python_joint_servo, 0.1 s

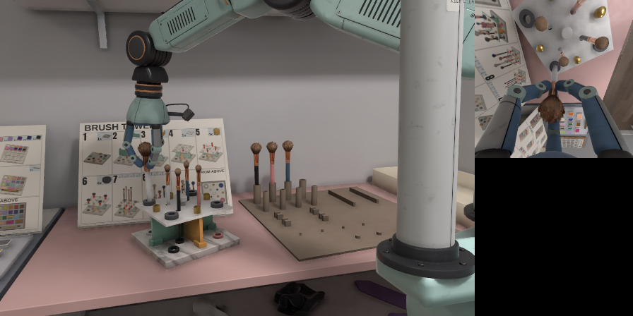R joints -46 54 53 -2 64 -100, 476 500 196, 5 8 -100, -83 55 0, 11, tips 0 -13 146, 10 6 147, -14 7 146. Torso joints 313. Base. Camera -365 461 369, 96 -20 -20, -21 -98 -2
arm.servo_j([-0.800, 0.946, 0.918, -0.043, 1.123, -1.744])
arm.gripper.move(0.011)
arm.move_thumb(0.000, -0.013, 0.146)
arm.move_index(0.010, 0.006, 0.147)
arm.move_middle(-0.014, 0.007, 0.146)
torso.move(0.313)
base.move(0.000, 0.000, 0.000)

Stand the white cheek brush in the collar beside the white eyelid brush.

arm.servo_j([-0.798, 0.966, 0.946, -0.044, 1.073, -1.743])
arm.gripper.move(0.000)
arm.move_thumb(0.000, -0.006, 0.142)
arm.move_index(0.002, 0.000, 0.142)
arm.move_middle(-0.005, 0.002, 0.142)
